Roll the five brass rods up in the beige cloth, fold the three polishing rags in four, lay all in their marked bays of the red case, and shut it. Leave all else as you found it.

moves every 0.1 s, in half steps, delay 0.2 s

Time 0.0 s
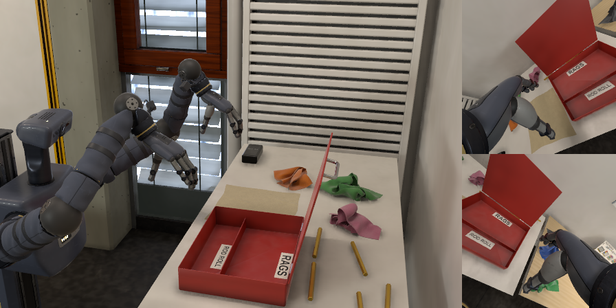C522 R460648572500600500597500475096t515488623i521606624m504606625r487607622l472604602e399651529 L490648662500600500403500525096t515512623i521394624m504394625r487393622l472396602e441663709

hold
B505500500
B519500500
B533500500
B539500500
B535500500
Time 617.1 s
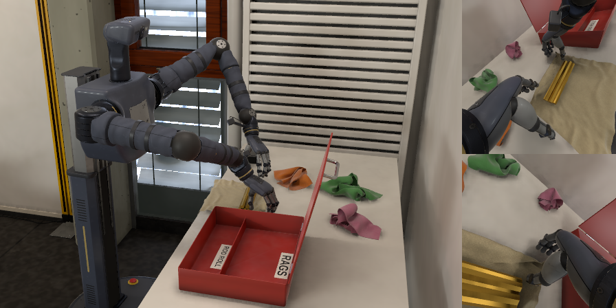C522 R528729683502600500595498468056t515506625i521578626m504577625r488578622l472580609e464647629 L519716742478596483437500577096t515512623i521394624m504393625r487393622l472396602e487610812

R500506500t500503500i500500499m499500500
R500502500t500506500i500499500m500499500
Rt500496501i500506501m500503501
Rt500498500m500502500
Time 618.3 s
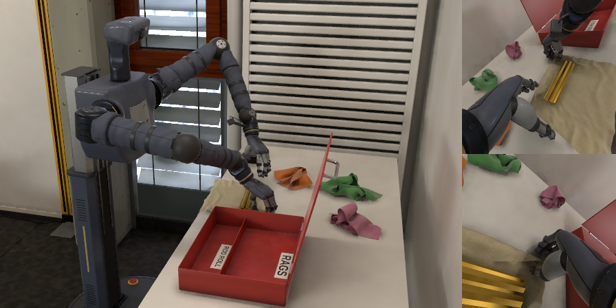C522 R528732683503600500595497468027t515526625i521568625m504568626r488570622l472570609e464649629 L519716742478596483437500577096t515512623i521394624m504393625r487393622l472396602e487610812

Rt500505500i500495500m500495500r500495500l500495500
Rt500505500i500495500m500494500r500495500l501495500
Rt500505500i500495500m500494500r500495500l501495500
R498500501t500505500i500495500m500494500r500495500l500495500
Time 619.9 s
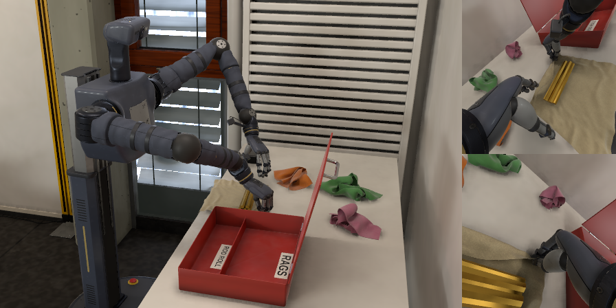C522 R528732683503600500595497468000t515541625i522551626m504550626r488547622l472549609e464649629 L519716742478596483437500577096t515512623i521394624m504393625r487393622l472396602e487610812

hold
R499496498
R499490498
R499486498
R497482499
R496480500
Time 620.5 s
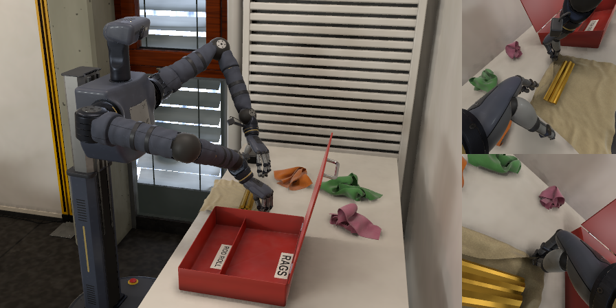C522 R528731683503600500595497468000t515541625i522551626m504549626r488547622l472549609e464648629 L519716742478596483437500577096t515512623i521394624m504393625r487393622l472396602e487610812

R496482500
R497482499501500502500
R497482499503498501500
R494482501504498500500
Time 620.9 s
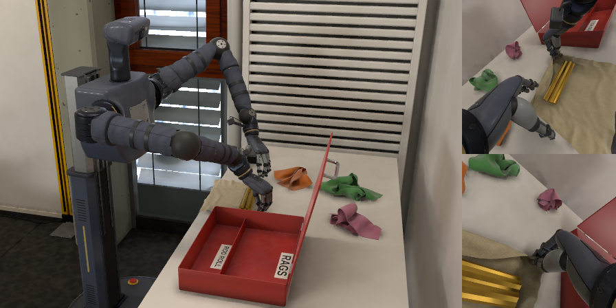C522 R527727683503600500595497468000t515541625i522551626m504549626r488547622l472549609e464646628 L519716742478596482437500577096t515512623i521394624m504393625r487393622l472396602e487610812

R491482500505498501500
R489482501505496501500
R488484502
R489488501503498501500
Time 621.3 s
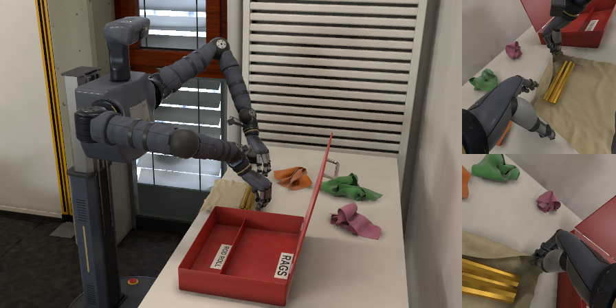C522 R526723684502600503595499469000t515541625i522551626m504549626r488547622l472549609e463643625 L519716742478596482437500577096t515512623i521394624m504393625r487393622l472396602e487610812

R493492500
R497496499
hold
hold
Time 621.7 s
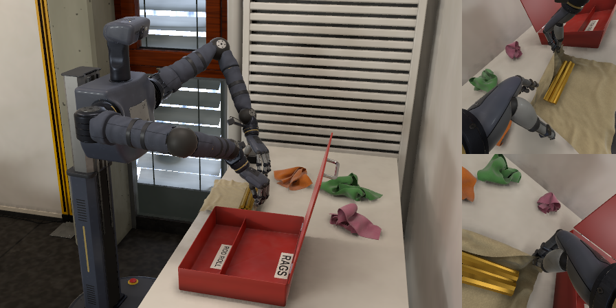C522 R524720684501600505596500471000t515541625i522551626m504549626r488547622l472549609e462641623 L519716742478596482437500577096t515512623i521394624m504393625r487393622l472396602e487610812

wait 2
L505496504501498497500
L510494513502492496500
L514490520501488495500
L520486528500484493500
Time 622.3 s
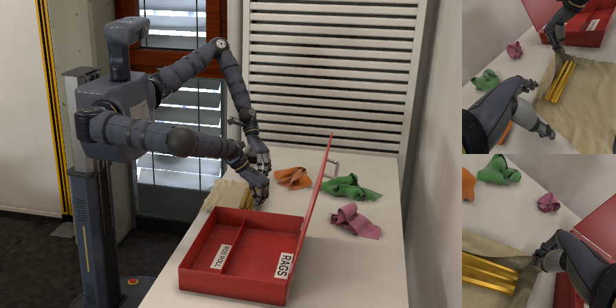C522 R524720684501600505596500471000t515541625i522551626m504549626r488547622l472549609e462641623 L520716743480596483436500577096t515512623i521394624m504393625r487393622l472396602e486609812

L525482536501480490500
L526480545501476490500
L524480551501472490500
L522480554502468492500
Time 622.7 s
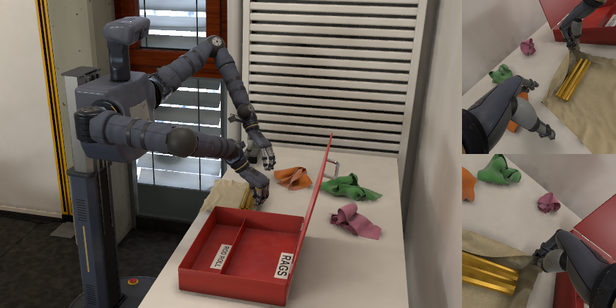C522 R524720684501600505596500471000t515541625i522551626m504549626r488547622l472549609e462641623 L525712750488597481426504567096t515512623i521394624m504393625r487393622l472396602e482608817

L518482556502466492500
L512486558501464495500e451514544
L504492555501464497500e450524545
L497498548501466497500e453532543
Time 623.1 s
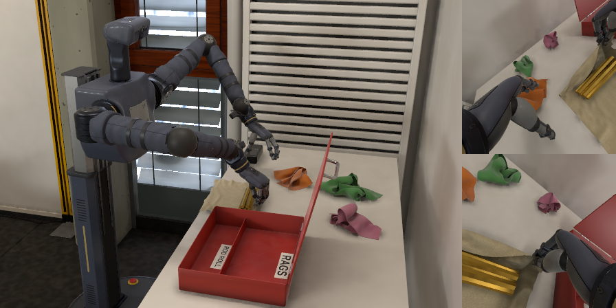C522 R524720684501600505596500471000t515541625i522551626m504549626r488547622l472549609e462641623 L530708762499598480412509546096t515512623i521394624m504393625r487393622l472396602e473608825

L496502532501470495500e458552543
L493506511503476494500e461574545
L488508491501482495500e471590535
L489510476501488497500e483596523
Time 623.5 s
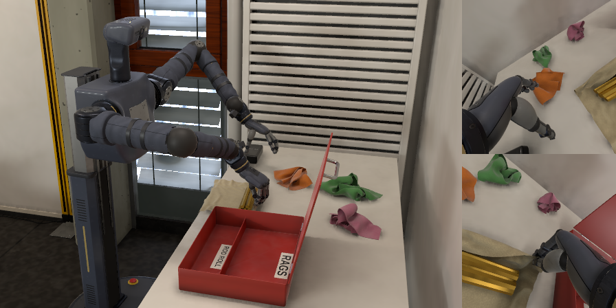C522 R524720684501600505596500471000t515541625i522551626m504549626r488547622l472549609e462641623 L530708771507598481404512524096t515512623i521394624m504393625r487393622l472396602e462616836

L497516467499498505500e493598516
L502522455495510512500
L501524442491520512500e516588491
L500518431490524510500e524578482
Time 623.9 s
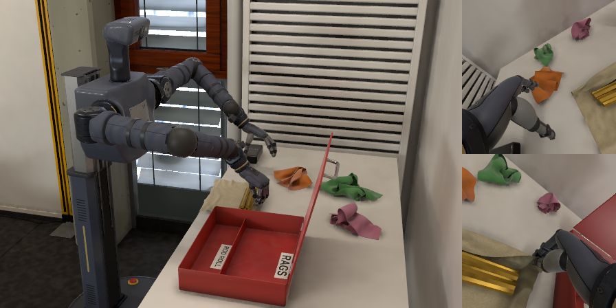C522 R524720684501600505596500471000t515541625i522551626m504549626r488547622l472549609e462641623 L529711765507598481402510518096t515512623i521394624m504393625r487393622l472396602e457637842

L498506420491528508500e530570476
L493500414491532508500e536560470
L493494414491532505500e540548466
L491490420490530503500e537540467
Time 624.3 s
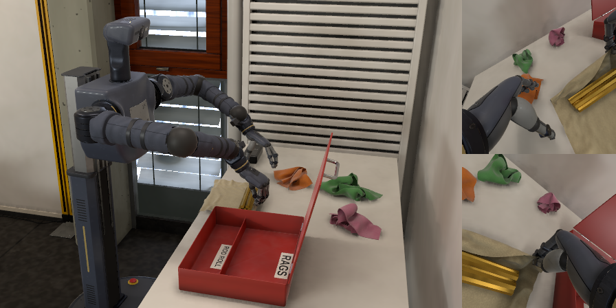C522 R524720684501600505596500471000t515541625i522551626m504549626r488547622l472549609e462641623 L528714749494596474407505537096t515512623i521394624m504393625r487393622l472396602e462655838

L490486430491528500500e532532468
L489486440493526500500e528524472
L492486449495522499500e526516476
L493488463495516499500e519512480
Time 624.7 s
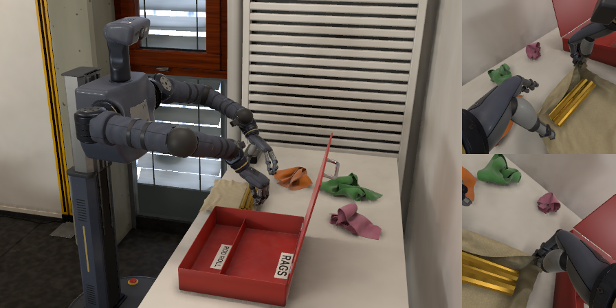C522 R524720684501600505596500471000t515541625i522551626m504549626r488547622l472549609e462641623 L525712732486594470418506557096t515512623i521394624m504393625r487393622l472396602e471665831

L496492477497510499500e512504489
L496498489
R498500501 L498498497
hold
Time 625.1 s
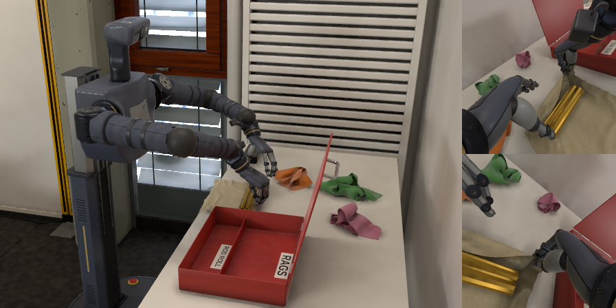C522 R524720684501600505596500471000t515541625i522551626m504549626r488547622l472549609e462641623 L524710725483594470425508565096t515512623i521394624m504393625r487393622l472396602e475667826

hold
hold
R499500498504500500500 L501502490497500499500t500486501i500508501m500509500r500509500l501506503
R499500498510500497500 L501504478497498499500t500483501i500512501m500512500r500513500l501509505
R500500496514500497500 L502506467497494499500t500484501i500513501m500512500
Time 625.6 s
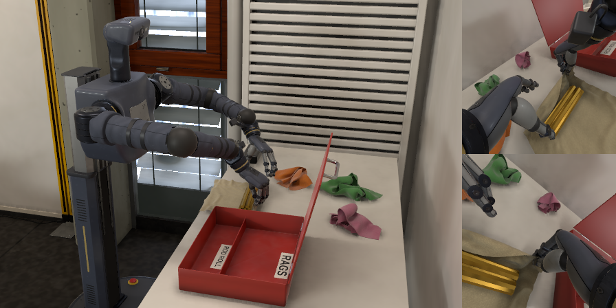C522 R524720684501600506596500471000t515541625i522551626m504549626r488547622l472549609e462641623 L524709724483594469425508565096t515512623i521394624m504394625r487393622l472396602e475667826

R500500496518500495500 L503506457496494500500t500487500i500512500m500512500r500510499l500506503
R499500494519500494500 L501510453496494500500t500486500i500512500m500512500r500511500l500508503
R497500495519500494500 L501510453495494499500t500487500i500511500m500512500r500511500l500509502
R498500497516500496500 L502512455496494500500t500489500i500512500m500512500r500512500l500510501
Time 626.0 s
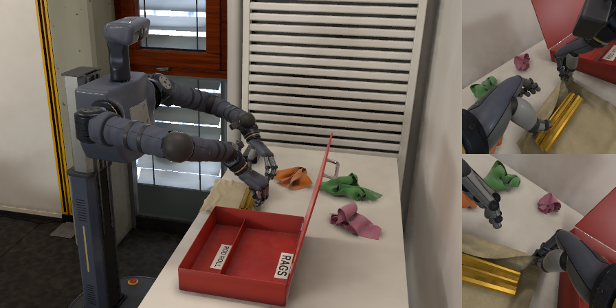C522 R524720684505598517596500471000t515541625i522550626m504549626r488547622l472549609e459643618 L525711716484593466422510562067t515492624i521411626m504409625r487408622l472406607e478672821

R499500498512500498500 L502512455496492500500t500498500i500511500m500512500r500512500l500512500
R501498497510500497500 L502514455496492500500t500499500i500505500m500505500r500507500l500511500
R499500498510500497500 L501514458496494500500t500499500i500504500m500505500r500505500l500505500
R498500497510500497500 L499512466497496499500r500503500l500503500
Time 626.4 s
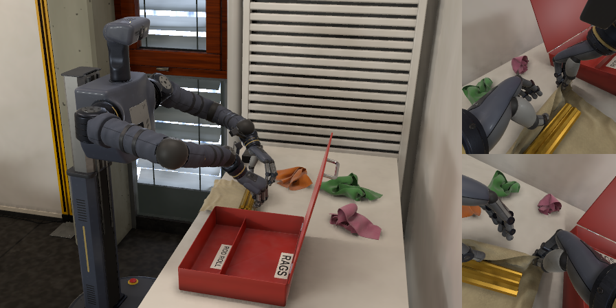C522 R524720683508596528596501471000t515541625i522550626m504549626r488547622l472549609e456646613 L525714706486591462419512557041t515481624i521425626m504424625r487423622l473420609e481679814

R499500498508500498500 L498510476498496501500t500501500m499500500
L499504487t500491499i500506499m500503500
Lt500498500i500501500m500501500
Lt500492498i500504499m500503499
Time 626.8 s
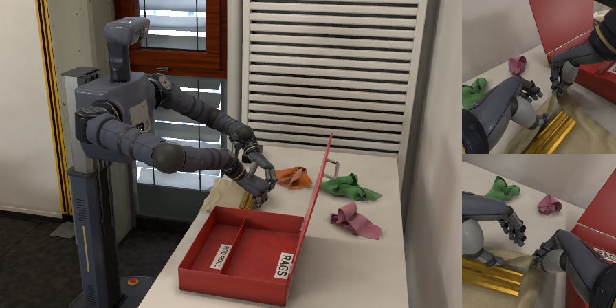C522 R523720683510594533596501471000t515541625i522550626m504549626r488547622l472549609e453648610 L525716699487590459417512555039t515481624i521428626m504426625r487427622l472425609e482684807

Lt500503500i500497500m500499500
Lm500499500
L499500498t500504501i500498500r500502500l500502500
L500504496t500495500i500504500m500502500
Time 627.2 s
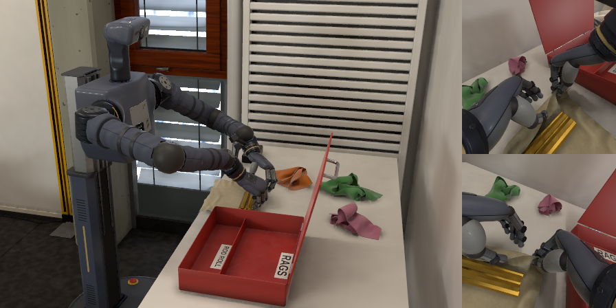C522 R523720683510594533596501471000t515541625i522550626m504549626r488547622l472549609e453648610 L525716699487590459417512554032t515476623i521430625m504428625r487427622l472425609e482685807

L500510491t500498500i500501500l500502500
L499516487t501490498i500504499m500503499
L498520485t500502500i500499500m500501500
L500520488
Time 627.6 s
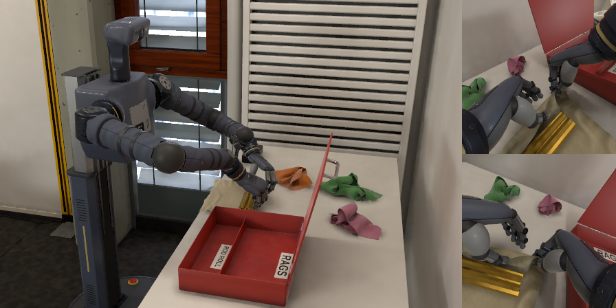C522 R524720683510594533596501471000t515541625i522550626m504549626r488547622l472549609e453648610 L525717698487590459417512555030t515475624i521431625m504430625r487429622l472427609e482685806

L502520492i500498501m500499501
L504520495
L506520499
L506520499
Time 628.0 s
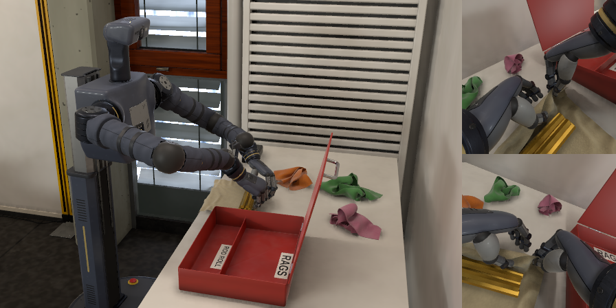C522 R524720683510594533596501471000t515541625i522550626m504549626r488547622l472549609e453648610 L525722695487590459417512555032t515476624i521430625m504430625r487429622l472427609e482688803

L506520499
L507518500501500497500
L508518502504500495500
L508514507505500497500
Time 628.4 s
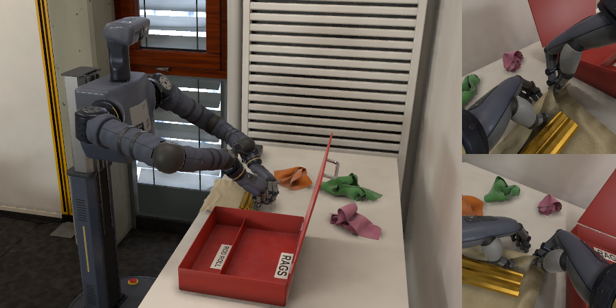C522 R524720683510594533596501471000t515541625i522550626m504549626r488547622l472549609e453648610 L527726695487591460417512555032t515477624i521430625m504429625r487429622l472427609e481690802

L509512511507500496500
L509508516509498495500
L504504516510498494500
L504502516510498494500
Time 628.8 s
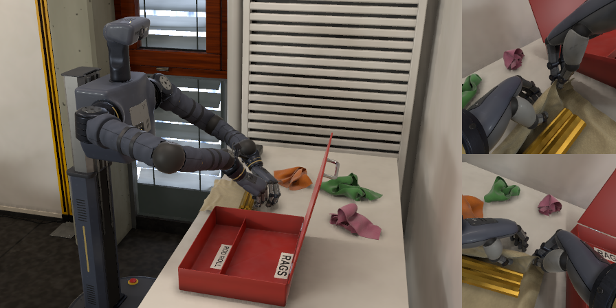C522 R524720683510594533596501471000t515541625i522550626m504549626r488547622l472549609e453648610 L529730697490593464418513555032t515477624i521430625m504429625r487429622l472427609e481690802

L505502518511498496500
L506502519511496496500
L505500520511496496500
L506500522513498495500
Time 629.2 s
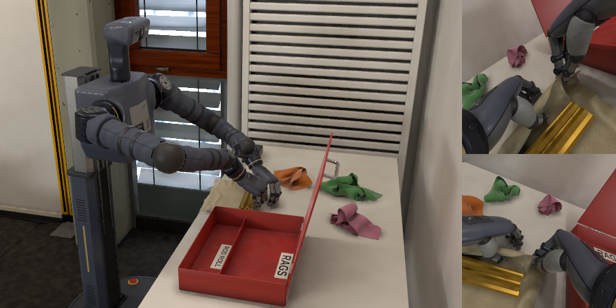C522 R523720683510594533596501471000t515541625i522550626m504549626r488547622l472549609e453648610 L530730701494596471417511555032t515477624i521430625m504429625r487429622l472427609e481689803

L507500524513498495500
L506500527512498493500
L506500527510498494500
L505500520510498497500
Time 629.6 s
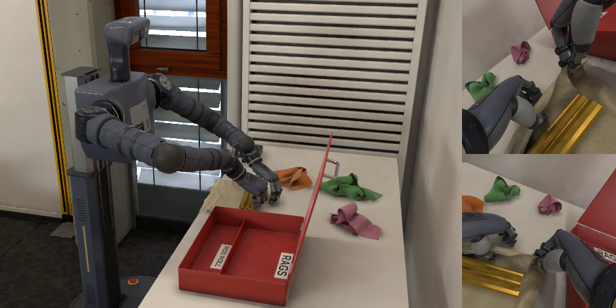C522 R523720683510594533596501471000t515541625i522550626m504549626r488547622l472549609e453648610 L532731707499598480416510554032t515477624i521430625m504429625r487429622l472427609e482688804

L504500516508498498500
hold
hold
L500500500
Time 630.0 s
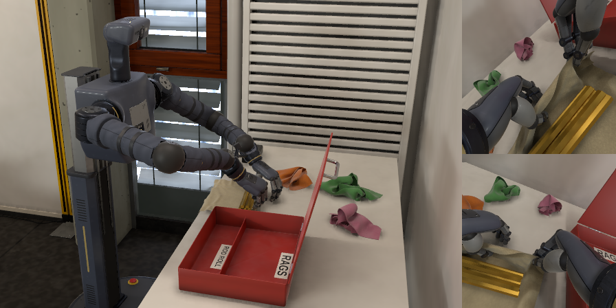C522 R524720683510594533596501471000t515541625i522550626m504549626r488547622l472549609e453648610 L533731711502599487416509553032t515477624i521430625m504429625r487429622l472427609e481687806

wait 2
L500500504501498497500
L501498511
L503498517502496496500e498492513
L504500519501494495500e496492514
L505500520501492495500
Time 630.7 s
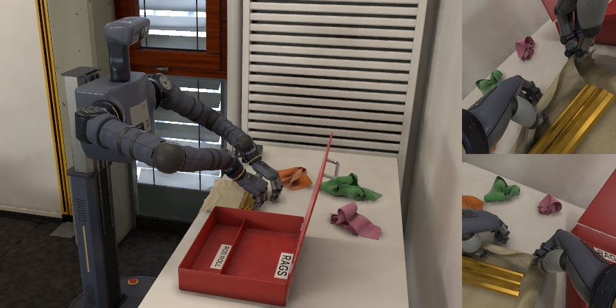C522 R524720683510594533596501471000t515541625i522550626m504549626r488547622l472549609e453648610 L533731712503599487415509552032t515477624i521430625m504429625r487429622l472427609e481686807

L503500521503492494500
L502498520503494494500
L503498521503494494500
L504500523503494494500
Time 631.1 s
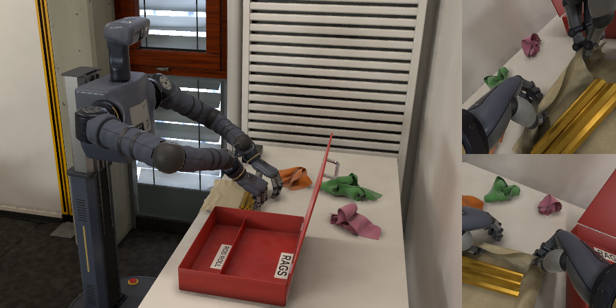C522 R524720683510594533596501471000t515541625i522550626m504549626r488547622l472549609e453648610 L535731717508599489413512548032t515477624i521430625m504429625r487429622l472427609e480685809

L503500521501494495500
L503500521502494496500
L505500520
L505500520502496499500
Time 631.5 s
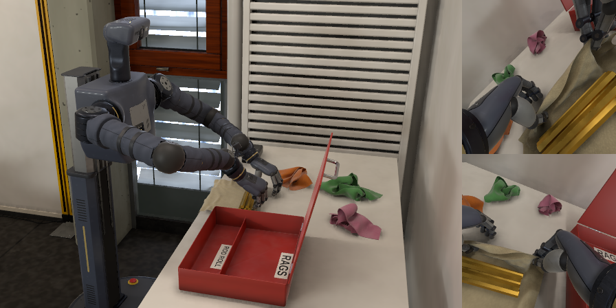C522 R524720683510594533596501471000t515541625i522550626m504549626r488547622l472549609e453648610 L536730722513599491412516544032t515477624i521430625m504429625r487429622l472427609e477685812

L503500521502496499500
L503500521501496497500
L504500523501496497500
L503500521502496499500
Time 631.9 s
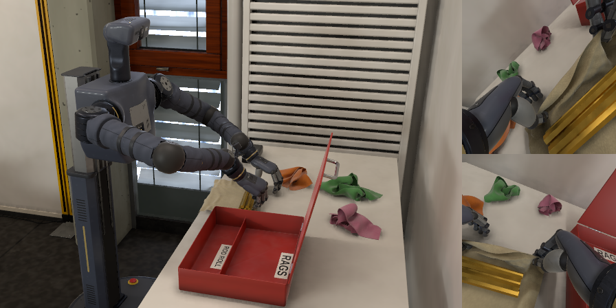C522 R524720683510594533596501471000t515541625i522550626m504549626r488547622l472549609e453648610 L536730726514599493410516541032t515477624i521430625m504429625r487429622l472427609e476684815

L502500520502496499500
L503500517
L502500512
L501500506
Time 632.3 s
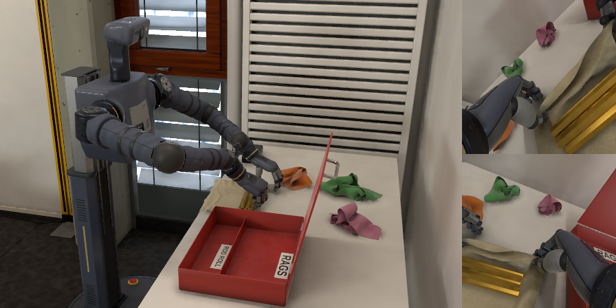C522 R524720683510594533596501471000t515541625i522550626m504549626r488547622l472549609e453648610 L537731731516599494409517539032t515477624i521430625m504429625r487429622l472427609e475682818

hold
hold
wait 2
L498500501501500502500t500497501i500504500m500504500r500505500l500504500
L498500501502500503500t500496501i500505500m500505500l500505500
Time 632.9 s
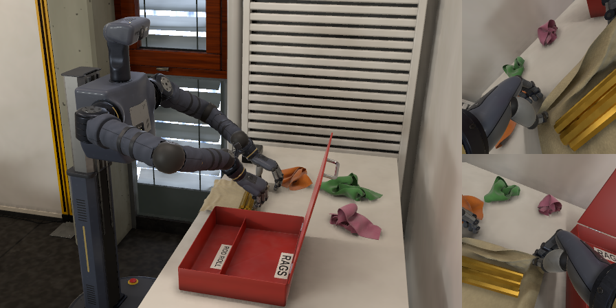C522 R524720683510594533596501471000t515541625i522550626m504549626r488547622l472549609e453648610 L538731733516599495409517538032t515477624i521430625m504429625r487429622l472427609e474681819

L497500502501500506500i500505500m500505500r500506500l500505500
L494502501503500510500t500494500i500505500m500505500r500506500l500505500
L494504501504498511500t500494500i500505500m500505500r500505500l500505500
L496502500501500511500t499494500i500505500m500505500r500506500l500505500
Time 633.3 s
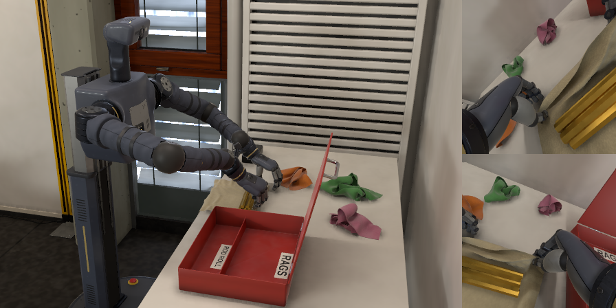C522 R524720683510594533596501471000t515541625i522550626m504549626r488547622l472549609e453648610 L537731733514599495409514539025t515474625i521434625m504434625r487434622l472431609e474681819

L497502502502500508500t499495500i500505500m500505500r500506500l500505500
L498502504503500505500t500494500i500505500m500505500r500506500l500505500
Lt500494500i500505500m500505500r500506500l500505500
L500500500t500494500i500506500m500506500r500506500l500505500
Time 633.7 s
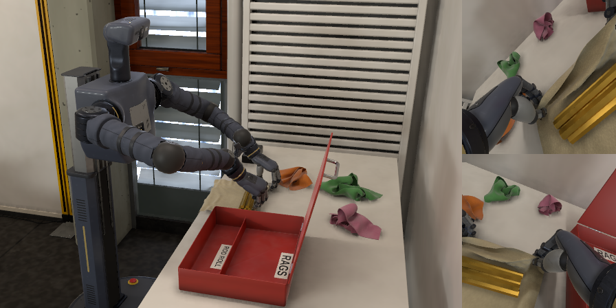C522 R524720683510594533596501471000t515541625i522550626m504549626r488547622l472549609e453648610 L536731734506600498408506538012t515467625i521440626m504440626r487441622l472437609e476680818

Lt500494500i500506500m500506500r500506500l501505500
Lt500493500i500506500m500506500r500506500l501505500
Lt500493500i500507499m500506500r500505500l500505500
Lt500493499m500506499l500505500
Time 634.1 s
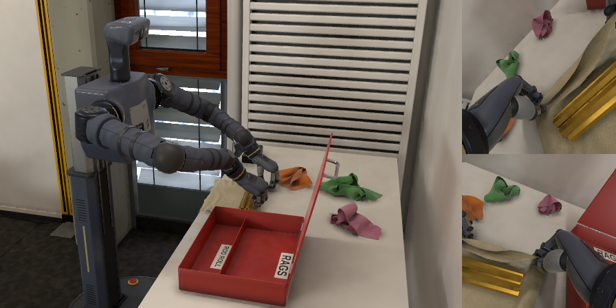C522 R523720683510594533596501471000t515541625i522550626m504549626r488547622l472549609e453648610 L536732734505600499408505539000t515461625i521446626m504446626r487448622l472444609e476680818

Lt501491497i499508497m500505498l500505500
Lt501484495i498510496m500506497
Lt502480494i498511496m500506497
hold
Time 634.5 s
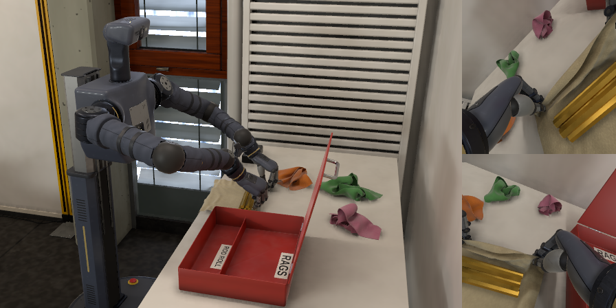C522 R523720683510594533596501471000t515541625i522550626m504549626r488547622l472549609e453648610 L536731734505600498408505539000t515461626i522448626m504450627r487453622l472450609e476680818

hold
hold
R500498500498500501500 L500496500498500501500
R500498500494500501500 L500490500498500504500
